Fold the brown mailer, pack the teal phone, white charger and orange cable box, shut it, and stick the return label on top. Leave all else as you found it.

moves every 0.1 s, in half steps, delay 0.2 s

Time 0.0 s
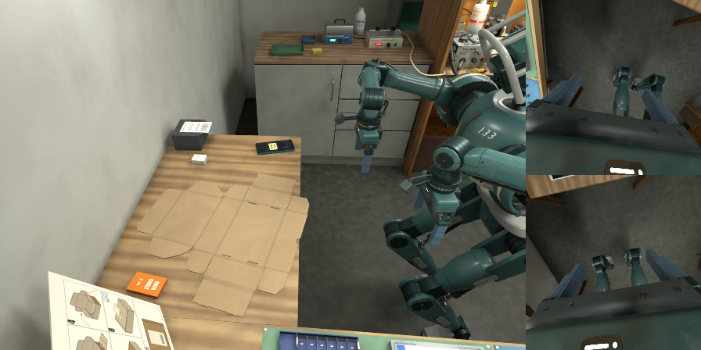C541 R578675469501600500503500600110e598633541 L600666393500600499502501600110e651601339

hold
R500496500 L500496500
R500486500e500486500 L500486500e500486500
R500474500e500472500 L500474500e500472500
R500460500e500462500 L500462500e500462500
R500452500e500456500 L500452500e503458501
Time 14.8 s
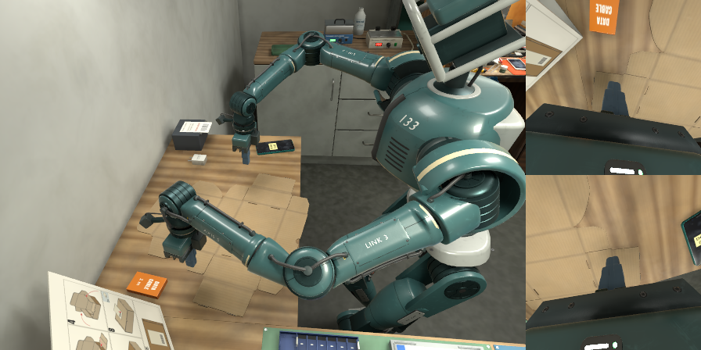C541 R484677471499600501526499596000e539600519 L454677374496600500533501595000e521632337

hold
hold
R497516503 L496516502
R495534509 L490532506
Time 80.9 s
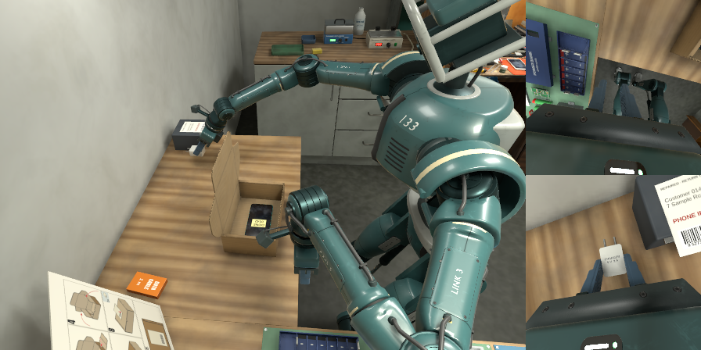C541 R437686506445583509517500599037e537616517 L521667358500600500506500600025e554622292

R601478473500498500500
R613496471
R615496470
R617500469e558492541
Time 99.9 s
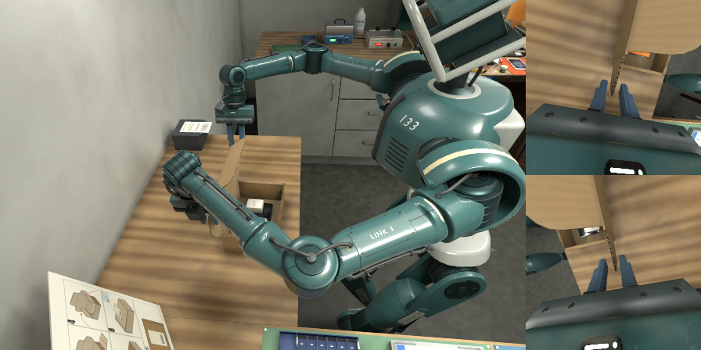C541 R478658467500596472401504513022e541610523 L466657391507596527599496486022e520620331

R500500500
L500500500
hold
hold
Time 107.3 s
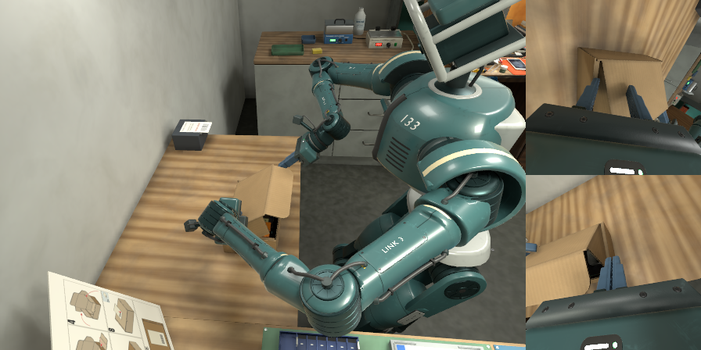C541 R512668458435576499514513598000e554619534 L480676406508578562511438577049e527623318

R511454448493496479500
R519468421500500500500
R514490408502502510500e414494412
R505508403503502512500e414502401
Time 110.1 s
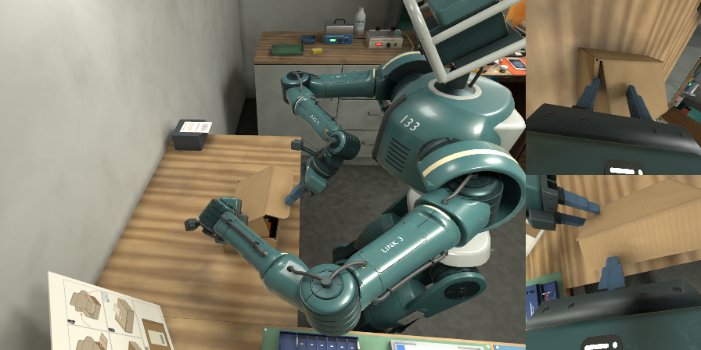C541 R515666412440579494513517598000e525618486 L480677406507580560511440579049e526622319

R474530504503502518500 L503524501489500500500
R474524504503504518500 L504524500489502500500
R469516504503504518500
R467508505503504518500
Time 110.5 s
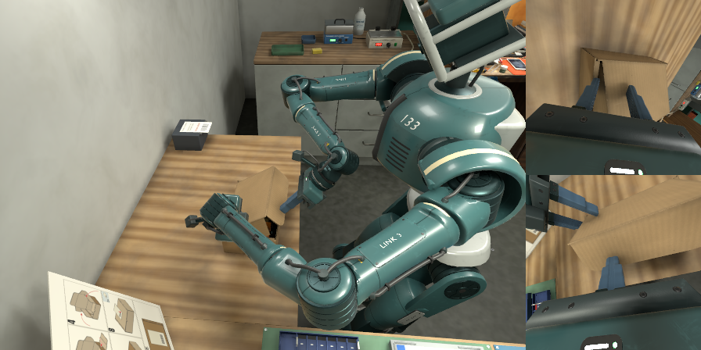C541 R511674412430572496513517598000e525622484 L480677406506584555511445583049e525620321

R469502504501502513500
R476502505500502506500 L504522500496500500500
R486508503 L505526502485500500500
R498518501 L503528503475502502500
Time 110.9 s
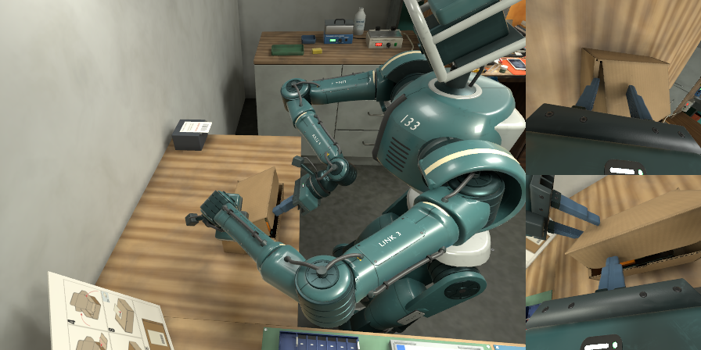C541 R507675413423564498513517598000e525622483 L480677406507584554512446583049e525620321

R506520500 L503530503470502501500
R509516501e500506494 L503530503471500503500
R511512500e499502492 L503530503473500503500
R508506499 L503528501477500503500
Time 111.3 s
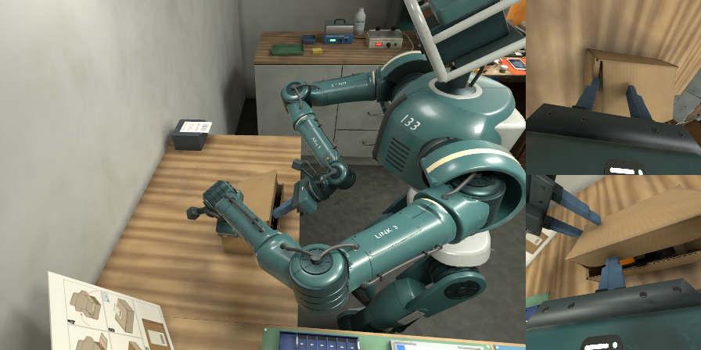C541 R507678413422563499513517598000e525624482 L480678407505591542512458590049e522617325

R502504499 L503524501486500502500
R498502501 L503524501489500500500
R506498500 L503524501491500499500
R519492499 L503524501487500501500
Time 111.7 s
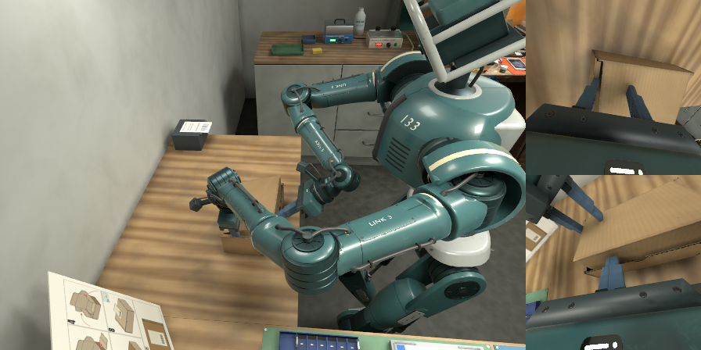C541 R510679412422563499513517598000e525625481 L480679407503596527513473595049e519614331

R540484503 L503526501483500501500e493494525
R552474511 L503526501481500501500e490488532
R539480510 L503526501481500501500e488494535
Re498500496 L502528499479500502500
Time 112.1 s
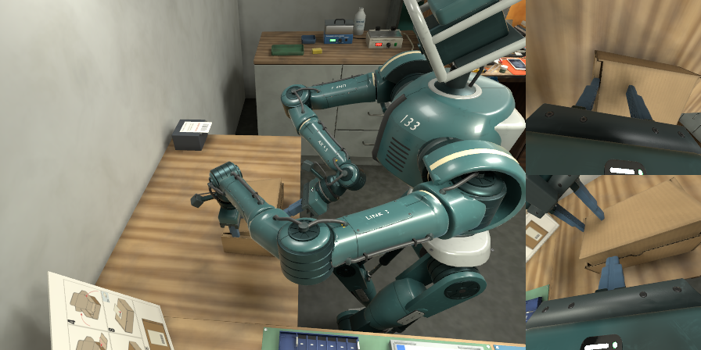C541 R514677413422563499513517598000e525625479 L480680407502598519513481597049e518612335

L502528499481500501500
L502526499486500502500
L502524499491500499500
L502522499496500500500
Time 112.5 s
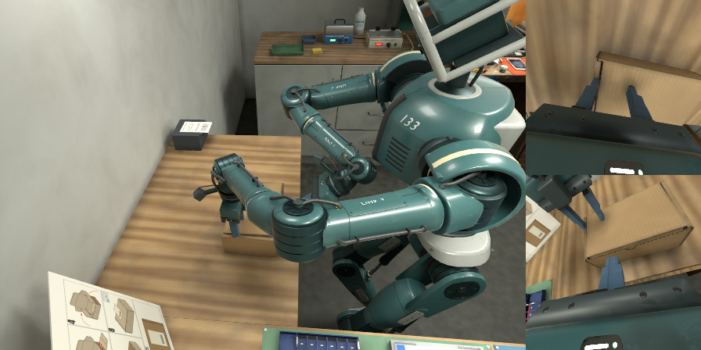C541 R520675414422563499513517598000e525625479 L480681408500600503514497599049e516608343

L502522499
hold
L502522499501500497500
R492498518 L502514499505500496500
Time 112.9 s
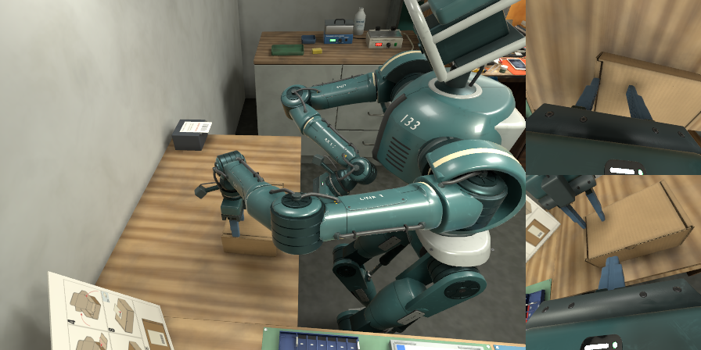C541 R519675414422563499513517598000e525625478 L480682408499600500514500599049e515608344

R487492542 L502504499507500497460
R478486572504496500500 L502488499514500497460
R472482596513492499500e517446603 L502470499518498497460
R471478607526486500500e525426607 L499456498521498498464
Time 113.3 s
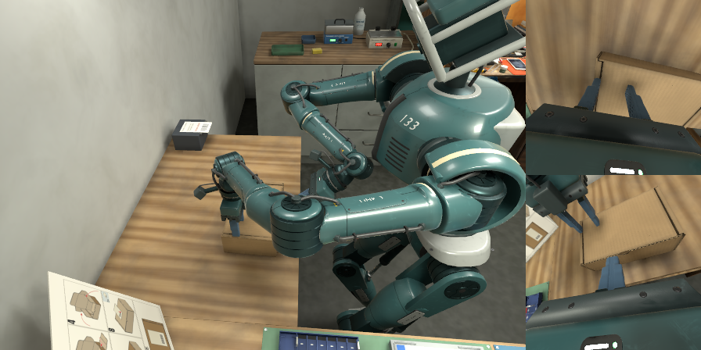C541 R518674420423563499513517598000e525624483 L480681408500600503514497599041e516608343

R469478608540478503500e533422597 L495456498521500498500
R464482608547474504500e544424590 L494466496516500498500
R463488608549474504534e553430586 L491480495510500498500
R460490607548474502500e569458593 L494490496
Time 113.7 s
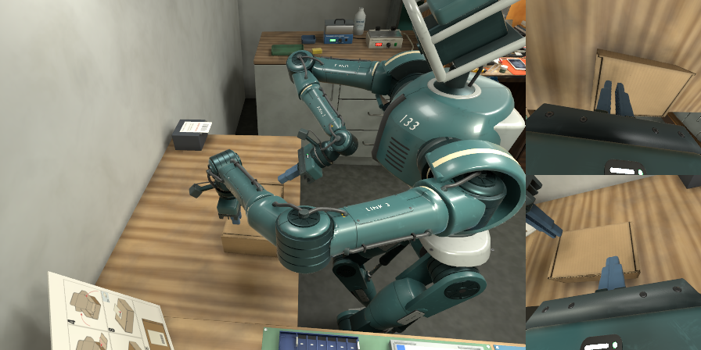C541 R509669446421561503497490599000e533606510 L480672407502598519513481597000e518607334

R459494606548474502500e582488600
R457498604548472502500e595514595
R454500603549472504500e600524584
R452500604549472504500e600526569
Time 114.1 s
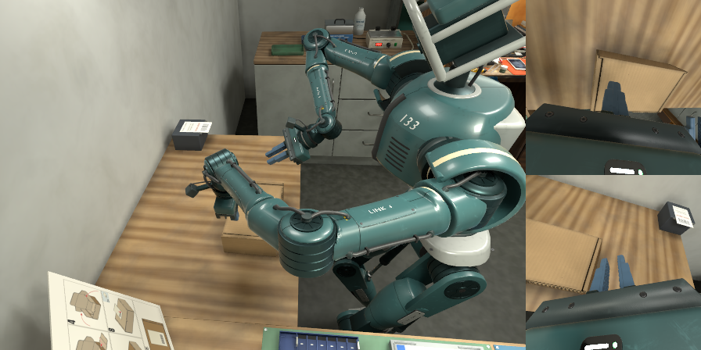C541 R501667466419558508480460589021e545601526 L479670406502598521513479597000e518606333

R450502605549472504500e597528557
R450500605549472504500e593530546
R453500606549472504500e581526534
R454500603549472504500e561512522
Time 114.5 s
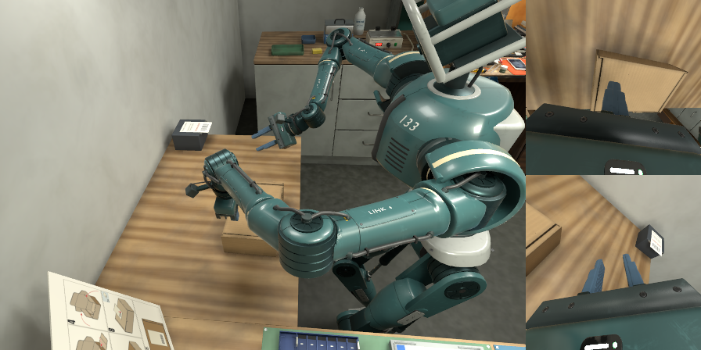C541 R490667488415552510465431563034e566606542 L479670406502598520513479597000e518607333

R452500604549472504500e547502513
R452500604549472504500e536506509
R451502602547474504500
R446506600531482502500
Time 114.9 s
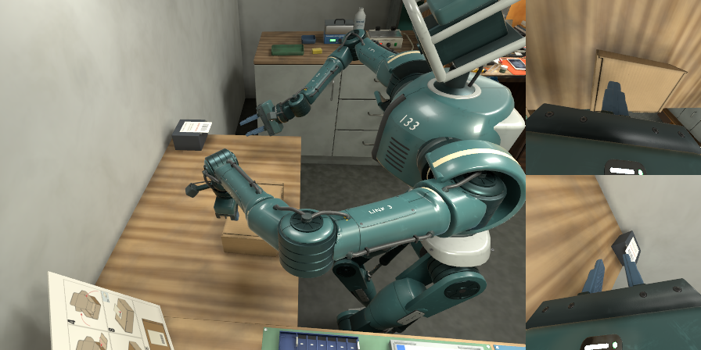C541 R480667511412546509458413525034e581609548 L479671406502598520513479597000e518607333

R437510595513492501500
R426524572
R413538547
R425540522
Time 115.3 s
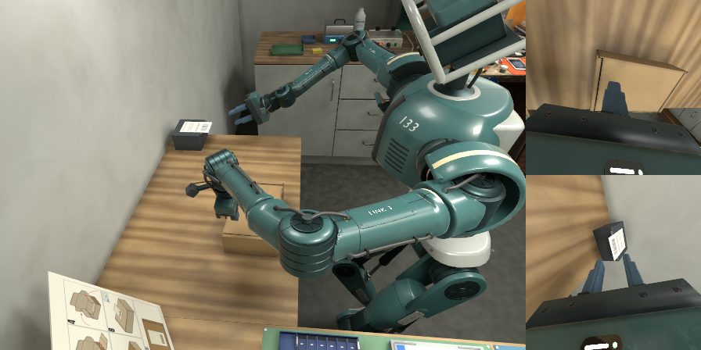C541 R465670534410542508458409503034e578611547 L479670406502598520513479597000e518607333

R447530507
R472516501
R490506498
hold
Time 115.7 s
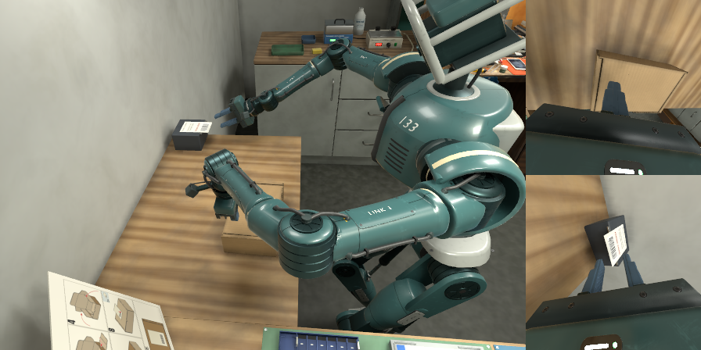C541 R453677537410543508458410503034e568615543 L479671406502598520513480597000e518607333

hold
hold
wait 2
R501500497
hold
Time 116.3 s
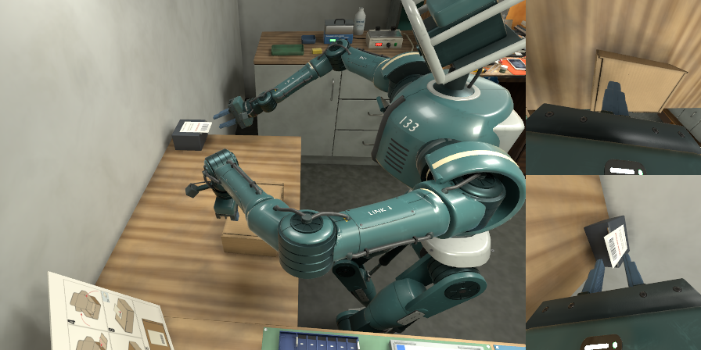C541 R453677537410543508458410504034e567616542 L479671406502598520513479597000e518607333

hold
R491508504
R479516507
R464524506
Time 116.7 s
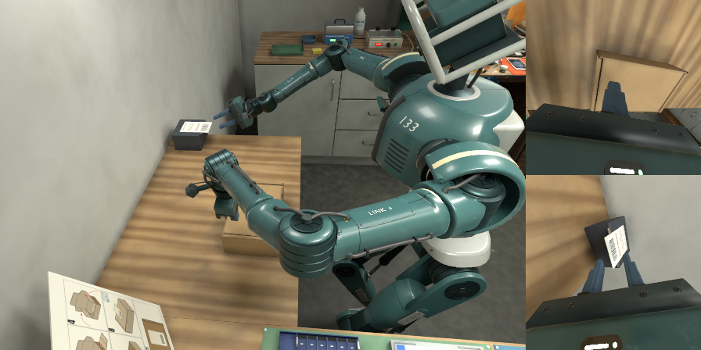C541 R453677537410543508458409504034e567615542 L479671406502598520513479597000e518607333

R455524506
R460520503
R473512503
R487504501
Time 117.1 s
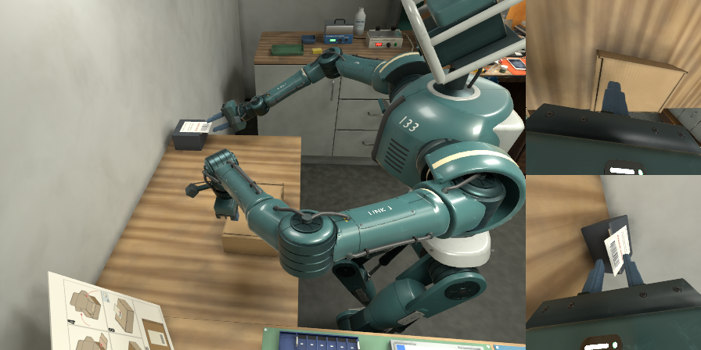C541 R444683538410543508457410504034e559622537 L479671406502598520513479597000e518607333

hold
R500500500
R500500500501500502466
hold
R500500500500500500500
